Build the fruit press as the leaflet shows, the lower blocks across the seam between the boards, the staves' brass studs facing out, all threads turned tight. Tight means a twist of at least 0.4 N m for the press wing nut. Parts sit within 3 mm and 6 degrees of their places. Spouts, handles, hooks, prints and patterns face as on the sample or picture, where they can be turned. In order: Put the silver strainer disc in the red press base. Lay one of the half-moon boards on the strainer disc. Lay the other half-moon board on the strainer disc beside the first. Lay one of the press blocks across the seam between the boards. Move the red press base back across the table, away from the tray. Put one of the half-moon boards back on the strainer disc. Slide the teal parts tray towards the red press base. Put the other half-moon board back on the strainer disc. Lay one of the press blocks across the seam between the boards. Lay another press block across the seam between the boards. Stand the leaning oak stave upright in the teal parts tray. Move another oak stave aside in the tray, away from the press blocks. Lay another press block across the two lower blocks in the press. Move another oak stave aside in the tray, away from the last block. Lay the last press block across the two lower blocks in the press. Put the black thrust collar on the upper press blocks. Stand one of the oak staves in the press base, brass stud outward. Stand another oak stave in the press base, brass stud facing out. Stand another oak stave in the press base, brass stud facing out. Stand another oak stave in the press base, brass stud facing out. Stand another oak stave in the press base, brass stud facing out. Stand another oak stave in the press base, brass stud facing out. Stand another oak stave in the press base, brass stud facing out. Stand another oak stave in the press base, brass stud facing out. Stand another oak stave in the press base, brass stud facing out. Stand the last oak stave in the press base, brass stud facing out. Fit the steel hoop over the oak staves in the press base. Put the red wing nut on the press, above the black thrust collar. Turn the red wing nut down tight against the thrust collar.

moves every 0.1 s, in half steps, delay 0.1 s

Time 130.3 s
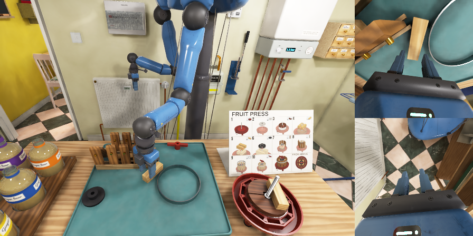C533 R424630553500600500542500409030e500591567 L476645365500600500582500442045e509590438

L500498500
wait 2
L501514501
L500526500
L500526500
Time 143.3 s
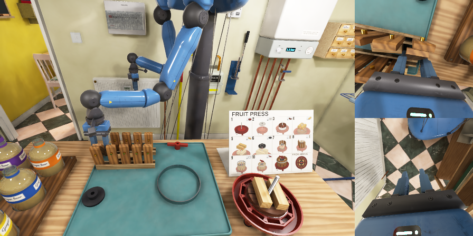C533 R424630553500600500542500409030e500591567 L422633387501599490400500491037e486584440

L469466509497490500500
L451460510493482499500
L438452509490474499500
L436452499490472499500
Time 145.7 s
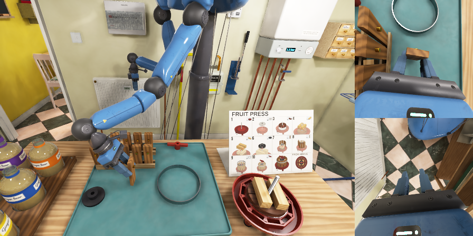C533 R424630553500600500542500409030e500591567 L462635359559581498497500400037e480571419

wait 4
L499498501
hold
hold
hold
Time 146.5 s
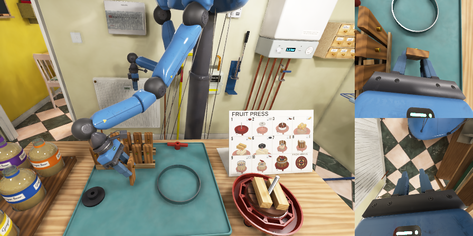C533 R424630553500600500542500409030e500591567 L462635359558581498496500400037e480571419

L499506501
L499514501
L500514500
L500510500500500500511
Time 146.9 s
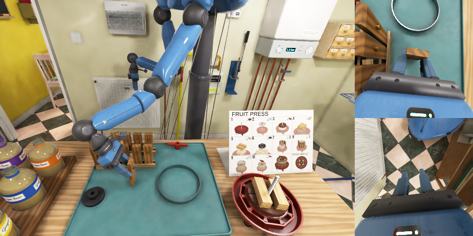C533 R424630553500600500542500409030e500591567 L462637360559581498496500400037e480571419

L500504500
hold
hold
L500502500
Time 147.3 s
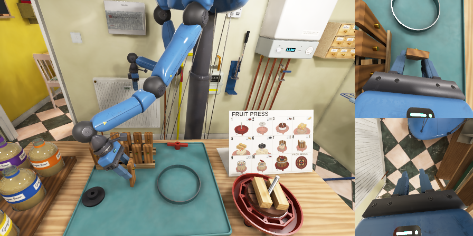C533 R424630553500600500542500409030e500591567 L462638360559581498496500400048e479570419

hold
hold
hold
hold
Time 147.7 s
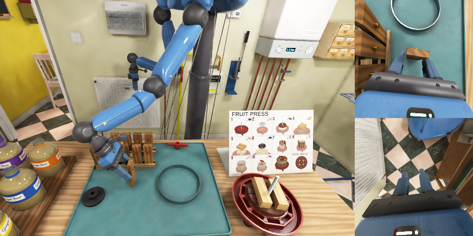C533 R424630553500600500542500409030e500591567 L462638360559581498496500400048e479571419

hold
hold
R500496500 L500494500
R500482500e500482500 L500482500e500482500
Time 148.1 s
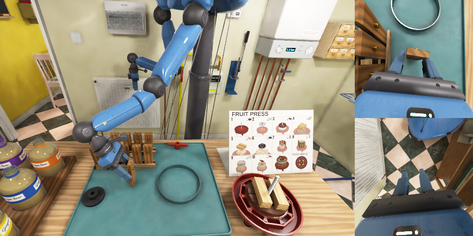C533 R424630553500600500542500409030e500591567 L462638360559581498496500400048e479571419

R500464500e500464500 L501466501e499462499
R501454501e500454500 L501454501e500454500
R501450501e499458499 L501448501e501458501
R500450500e497460500 L500448500e501460501
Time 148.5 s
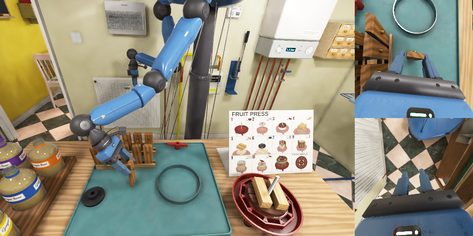C533 R424622553500600500542500409030e499585567 L462629360559581498496500400048e479564419

R500458500e500460500 L500458500e500458500
R500472500e504458501 L500474500e497456497
hold
hold
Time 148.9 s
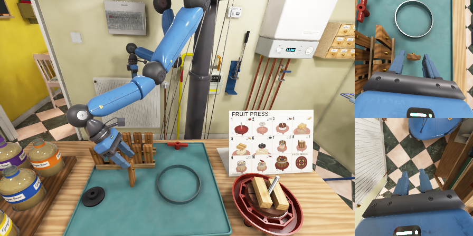C533 R423614553500600500542500409030e500576567 L462622360559581498496500400048e479555419

hold
hold
hold
hold
L500496500
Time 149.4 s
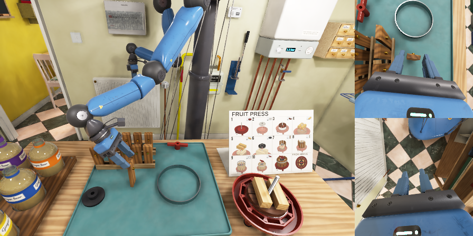C533 R424614553500600500542500409030e500575567 L462622360559581498496500400048e479554419

L499488501
L493478507500498503500
L479474518501498510500
L462472533501498516476
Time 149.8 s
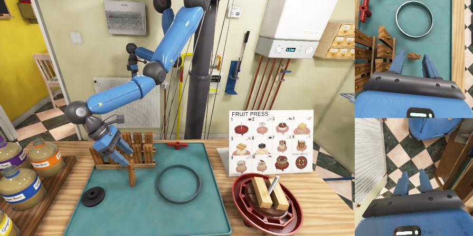C533 R424614553500600500542500409030e500575567 L460619361557582498497500400048e480555420

L446476548500496523500
L437484561500494531500
L434494575500492537500
L435502588502492541500
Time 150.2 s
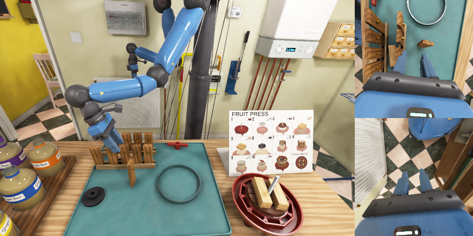C533 R424614553500600500542500409030e500575567 L448614372539592499500499400030e482561426

L447510596500492542500
L458516599499492541500
L468518589500494534500
L475516571502496524500
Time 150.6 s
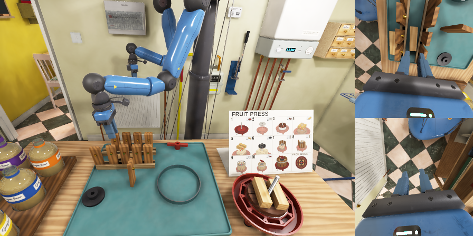C533 R424614553500600500542500409030e500575567 L437617393510599500506499400024e491570440

L483514545500498514500
L492514525500498508500
L497510511
hold
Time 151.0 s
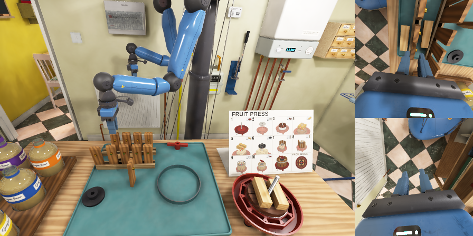C533 R424614553500600500542500409030e500575567 L433620402500600500508500400024e497574448

L500500500
L500500500
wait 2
L499516501500498500500
L500532503500496500500
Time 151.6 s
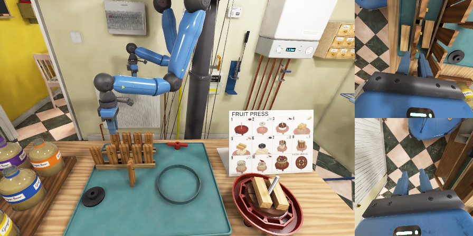C533 R424614553500600500542500409030e500575567 L433620402500600500508500400024e497574448

L501532501
L500520500
L500510500
hold
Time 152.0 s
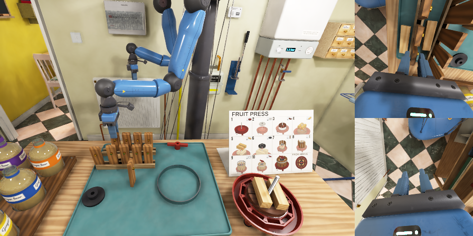C533 R424614553500600500542500409030e500575567 L433626402500600500510500400024e498574448

hold
L500498500500500500476
hold
hold
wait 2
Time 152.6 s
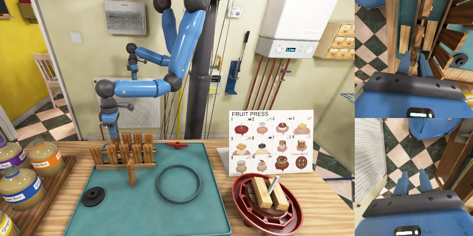C533 R424614553500600500542500409030e500575567 L433626402500600500510500400020e498574449

hold
hold
hold
L500484500
L500468500
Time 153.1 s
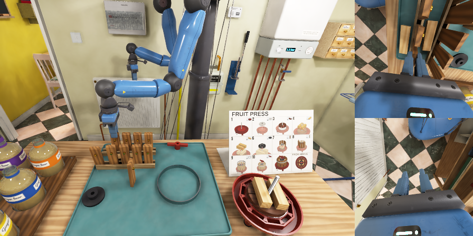C533 R424614553500600500542500409030e500575567 L433626402500600500510500400011e498574449

L500454500
L496448501500498500500
L476444502500496500500
L455444500500494500500
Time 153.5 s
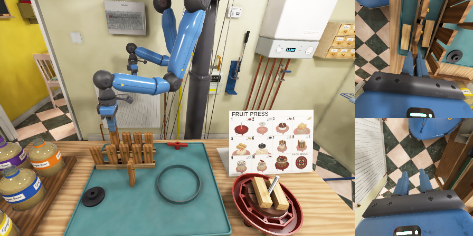C533 R424614553500600500542500409030e500575567 L432616402500600500511500401011e497574448

L428454493500490500500
L407466483500488500500
L408476465500488500500
L425482445501490501500
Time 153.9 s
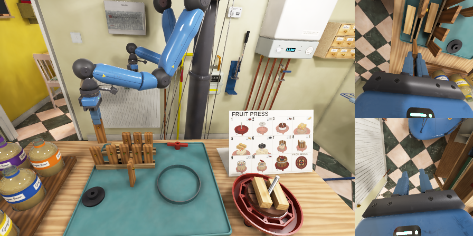C533 R424614553500600500542500409030e500575567 L415607399500600500518500402011e484568442

L452484418500488503500
L478482397499484501500
L509482385499484501500
L531482384499484501500
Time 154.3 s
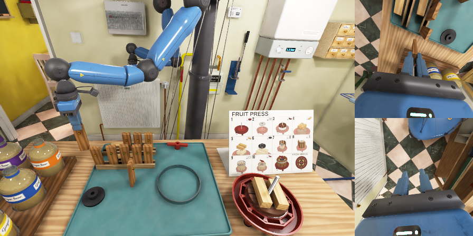C533 R423614553500600500542500409030e500575567 L407603381500600500528500404011e471556430

L552486391500482500500
L566488399500482500500
L580492411500484500500
L592494422500484500500
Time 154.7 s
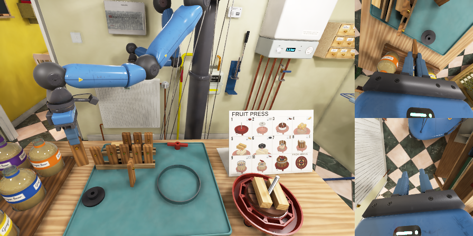C533 R423614553500600500542500409030e500575567 L419600357500600500541500409011e473548416

L600496433499484499500
L609500442499484499500
L614506456500486500500
L614510470500488500500
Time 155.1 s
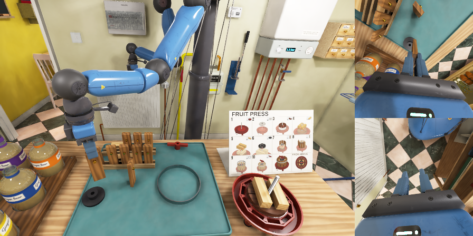C533 R424614553500600500542500409030e500575567 L442600343500600500551500414011e483550410

L610516491500490500500
L602522514499494499500
L584532544
L564542569
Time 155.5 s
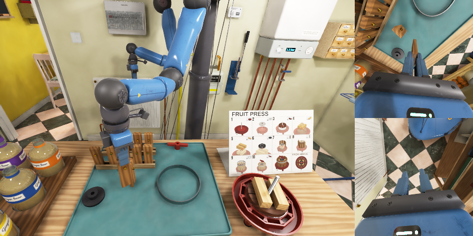C533 R424614553500600500542500409030e500575567 L465605343500600500556500417011e497559414

L544548586501498499500
L527552592
L513552581
L507548561
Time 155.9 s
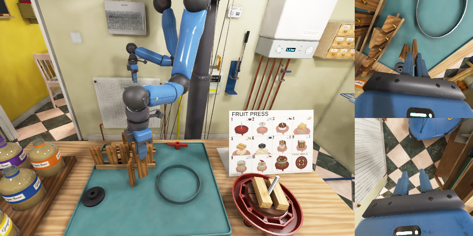C533 R424614553500600500542500409030e500575567 L474616362500600500557500418011e506571431

L503536537
L499526516
L499514504
L499506501
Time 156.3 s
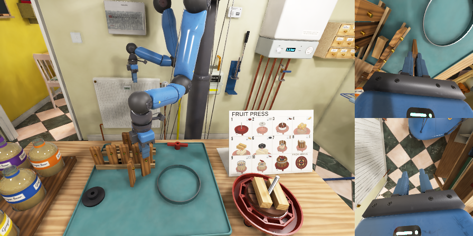C533 R424614553500600500542500409030e500575567 L474623369500600500557500418011e509574440

hold
hold
hold
L501506501
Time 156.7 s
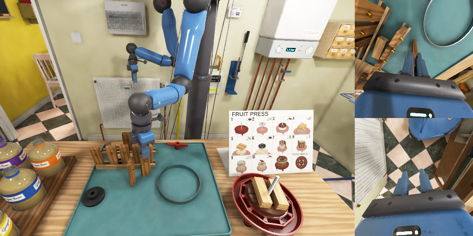C533 R424614553500600500542500409030e500575567 L474623369500600500557500418011e509575440

L501514501
L500516500
L500512500500500500511
hold
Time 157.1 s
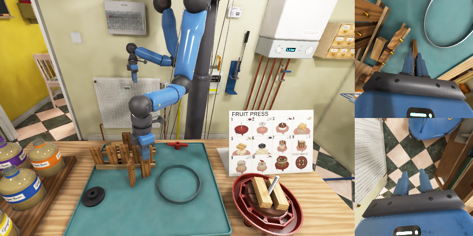C533 R424614553500600500542500409030e500575567 L474626369500600500557500418011e509575441

hold
hold
hold
hold
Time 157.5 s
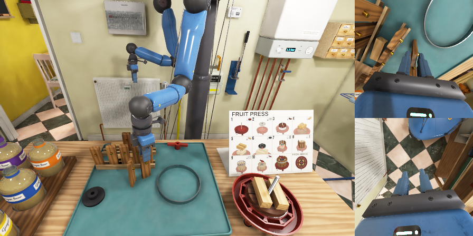C533 R424614553500600500542500409030e500575567 L474626369500600500557500418022e509575441

hold
L500484500
L500468500
L492462506500502500500
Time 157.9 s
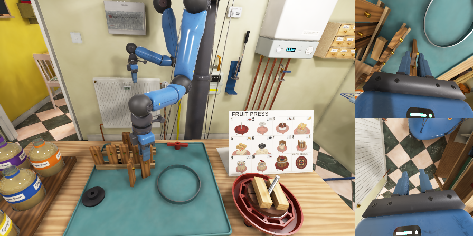C533 R424614553500600500542500409030e500575567 L474624369500600500557500418022e509575441

L477462514500506500523
L453470527500510500500
L432478543500514500500
L415488557500520500500
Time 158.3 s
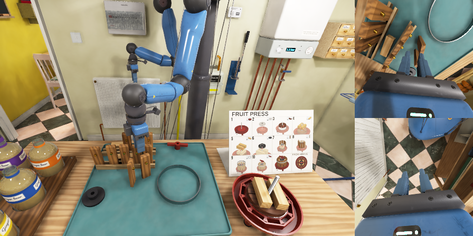C533 R424614553500600500542500409030e500575567 L467617373500600500552500415022e507574441

L404496568500524500500
L401504574501526501500
L406514575501526501500
L415536568500526500500
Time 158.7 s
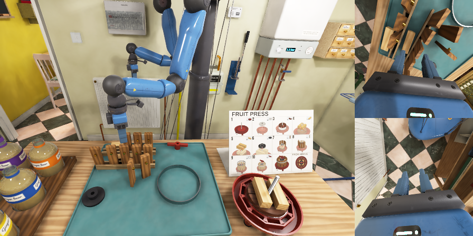C533 R424614553500600500542500409030e500575567 L446617388500600500536500407045e501574444

L428556558500526500500
L446574560501524501500
L463584562501522501500
L479580558501518501500
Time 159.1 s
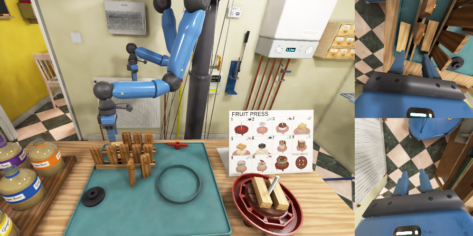C533 R423614553500600500542500409030e500575567 L431630402501600500518500402045e497574447

L487566547500512503500
L494548528500508503500
L499530513
L500516506
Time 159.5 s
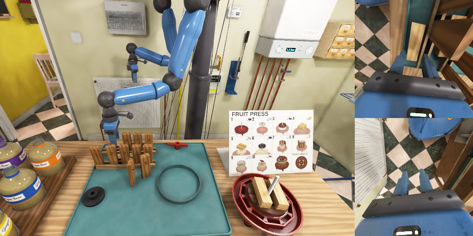C533 R424614553500600500542500409030e500575567 L429643411500600500509500400045e497574451

hold
L500502500
hold
hold
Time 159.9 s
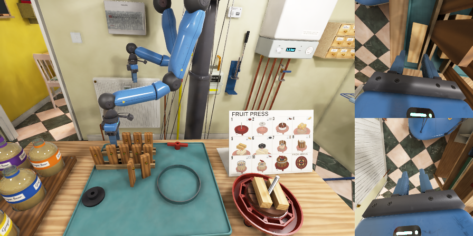C533 R424614553500600500542500409030e500575567 L429645411500600500509500400045e497575451

L500498500
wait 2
L500510500
L500518500
L500516500
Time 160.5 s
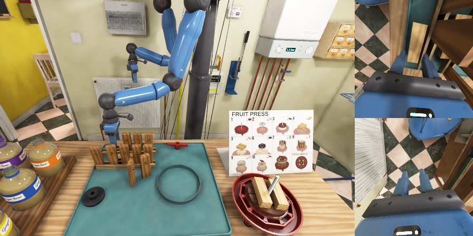C533 R424614553500600500542500409030e500575567 L429645411500600500509500400045e497574451

L500510500
hold
L500500500
L500500500500500500460
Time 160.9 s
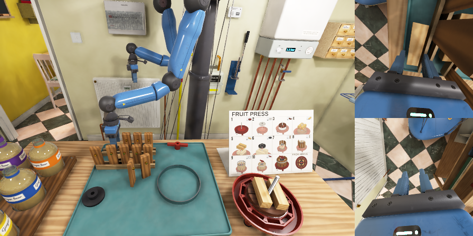C533 R424614553500600500542500409030e500575567 L429648411500600500509500400045e497574451

L500500500500500500460
L500500500500500500460
L500500500500500500464
hold
